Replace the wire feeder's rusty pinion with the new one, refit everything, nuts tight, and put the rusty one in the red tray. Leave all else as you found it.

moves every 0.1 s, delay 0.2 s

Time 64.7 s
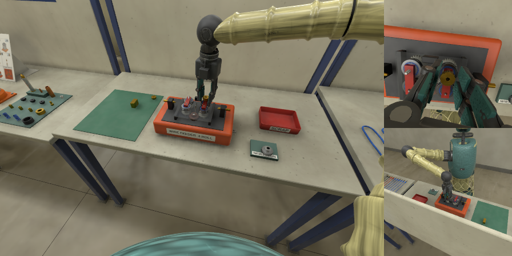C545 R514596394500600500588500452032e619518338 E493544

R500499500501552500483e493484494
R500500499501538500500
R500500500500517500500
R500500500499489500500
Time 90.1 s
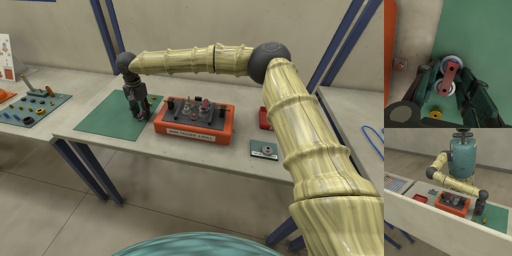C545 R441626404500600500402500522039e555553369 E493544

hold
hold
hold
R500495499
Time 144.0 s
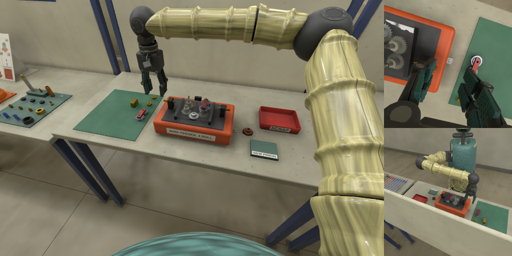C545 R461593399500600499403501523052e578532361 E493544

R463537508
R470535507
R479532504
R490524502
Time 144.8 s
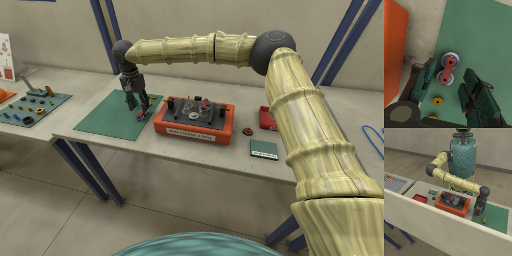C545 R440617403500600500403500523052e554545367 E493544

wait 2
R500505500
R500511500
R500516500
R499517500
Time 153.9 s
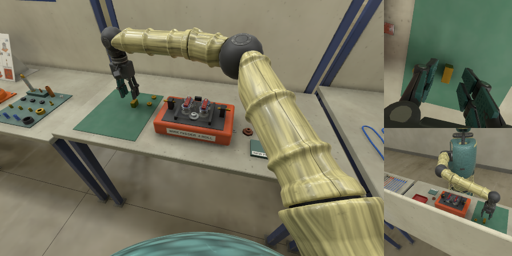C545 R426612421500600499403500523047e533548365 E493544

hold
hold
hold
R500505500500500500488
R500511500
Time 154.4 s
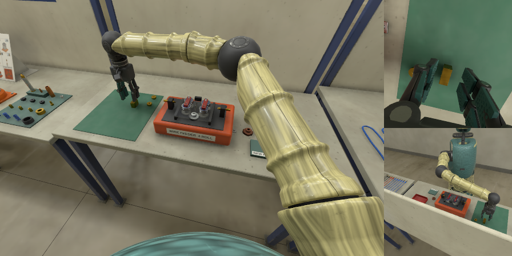C545 R426614421500600500403500523047e533549366 E493544

R500517500
R500518500
R500514499
R500509499
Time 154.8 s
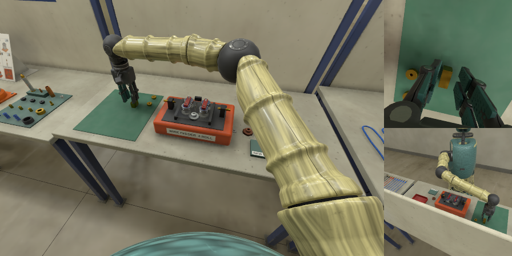C545 R426618421500600500403500523034e533551366 E493544

R500504500
R500502500
hold
R500500499500500500478
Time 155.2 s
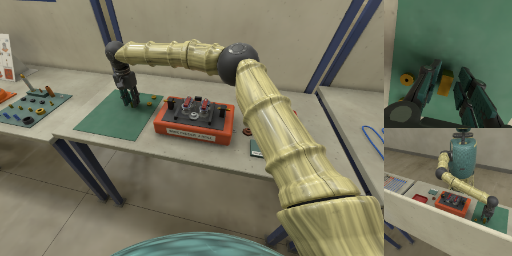C545 R426622421500600500403500523035e533553367 E493544

hold
hold
hold
R499498500
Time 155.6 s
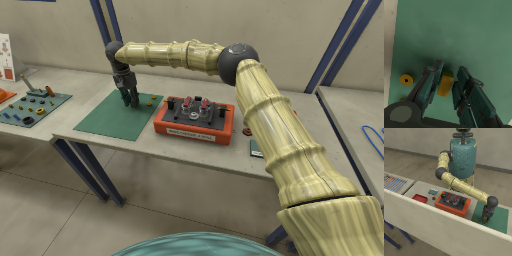C545 R426623421500600500403500523019e533553367 E493544

R500490500
R501480499500500500490
R506471497
R513466494
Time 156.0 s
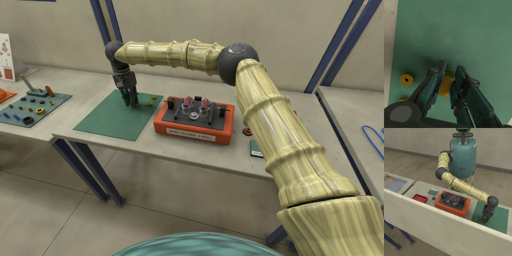C545 R426621421500600500403500523020e533552366 E493544

R527466489
R539468484
R544469481
R544469480
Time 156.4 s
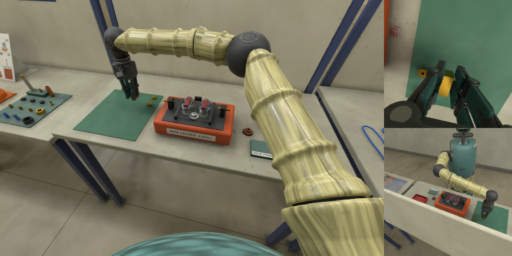C545 R432608418500600500403500523020e541544366 E493544

R543470480
R544471480
R546473480
R548478480
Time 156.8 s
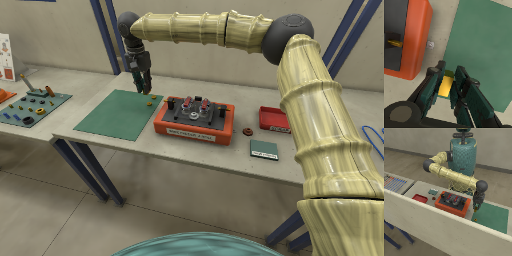C545 R451596410500600501403499523019e562535364 E493544

R549485479
R550492478
R551497477e553503485
R552499477
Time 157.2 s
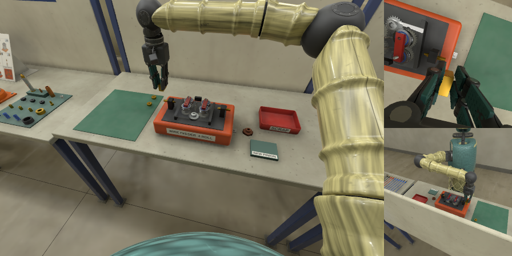C545 R471586401500600501403499523019e584530358 E493544

R551500478
R547502479
R534509485
R520516491
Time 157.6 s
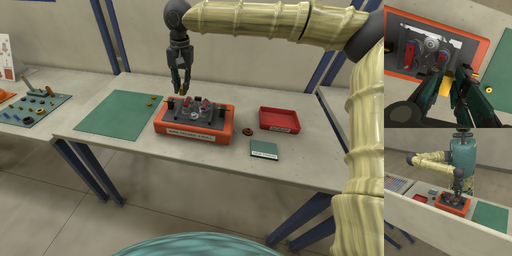C545 R493586392499600500403499523019e606531351 E493544

R508518496
R502515499
R500508499500499500500
hold
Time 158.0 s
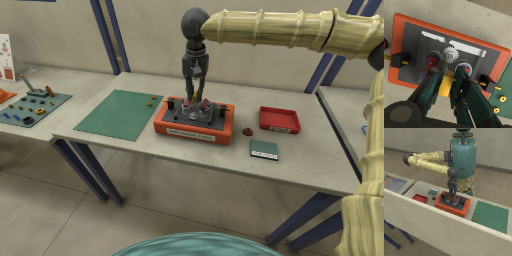C545 R503592387500600500403500523019e617534347 E493544

hold
hold
hold
R499500499
R499501499
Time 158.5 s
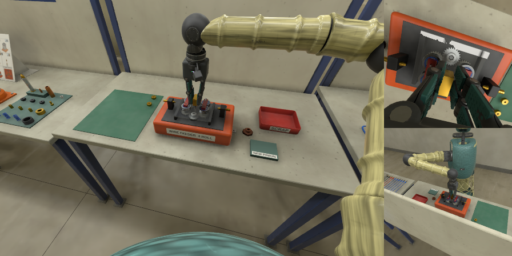C545 R503594387500600500402500522019e617535347 E493544

R500503499
R500504500
R500505500
R499504500
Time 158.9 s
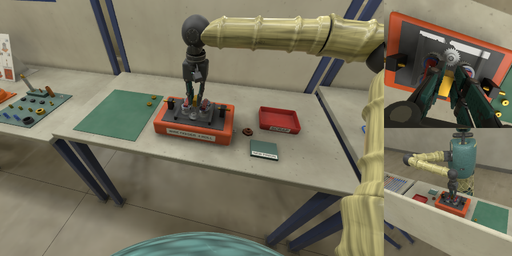C545 R503595387500600500402500522019e617535347 E493544

R499504499
R500504499
R500505500
R500503500
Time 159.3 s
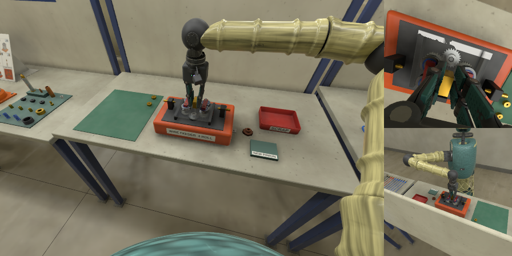C545 R503597387500600500402500522019e617536348 E493544

hold
hold
R499501500500501500510
R499501500500501500506
hold
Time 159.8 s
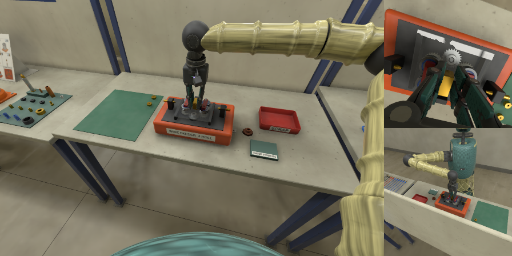C545 R503598387500600500402500522019e617537348 E493544

hold
R500494499
R500485499
R495479505500498500500
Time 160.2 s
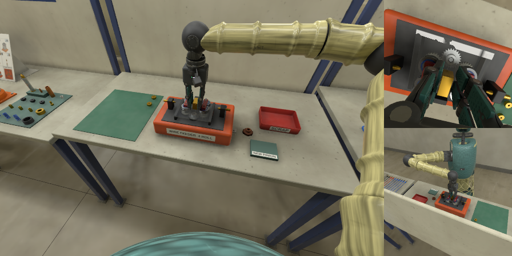C545 R503599387500600500403500523026e617537348 E493544

R486478513500494500500
R476484523500492500520
R467492531500492500500e462501519
R462498536500492499500
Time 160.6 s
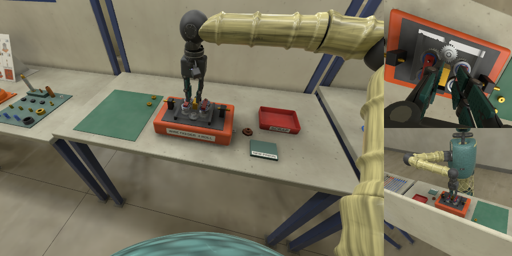C545 R500591390500600500402500519026e614533349 E493544

R461500538501492500500
R461500537501492500500
R462500537501492500500
R462506537501492500500
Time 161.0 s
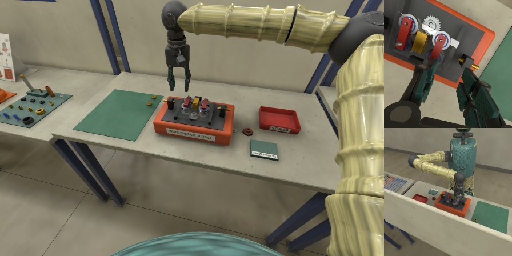C545 R486589404500600499400500506046e596534356 E493544

R463513536501492500500
R465521534502491500500
R467528532502491501500
R469532530501492501500
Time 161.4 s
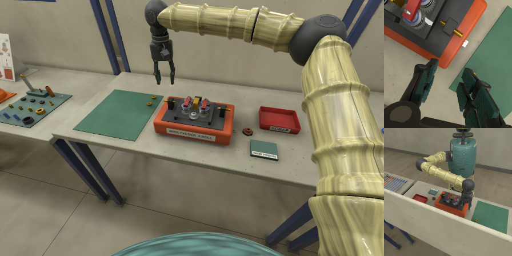C545 R469591420501600498400500494046e575537363 E493544

R470534530501492500500
R473534527502492500500
R478533521502492500500
R486527513501492500500
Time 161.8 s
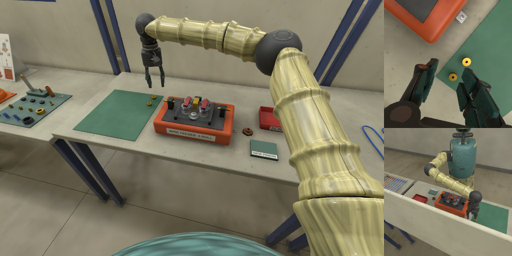C545 R455604433500600499402500482046e555546367 E493544

R494520506501492500500
R499512502501493501500
hold
R500501500
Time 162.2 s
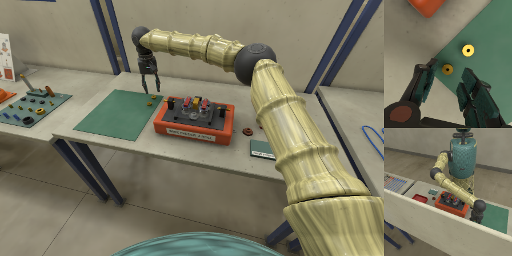C545 R449615439501600499405500470046e546554368 E493544

hold
hold
R500505500501500500491
R500511500
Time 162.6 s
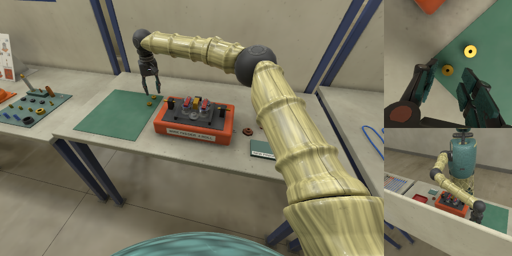C545 R449617440500600500406500467046e546555369 E493544

R500516500
R500517500
R500514500
R500510500
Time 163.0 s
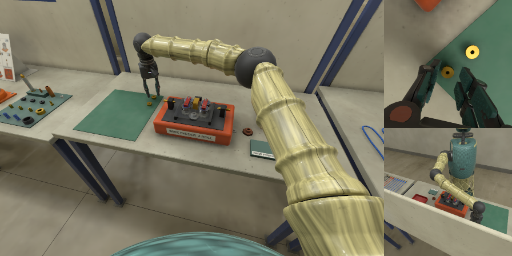C545 R449621440500600500406500467037e546557369 E493544

R500505499
R500502499
hold
R500500500500500499478
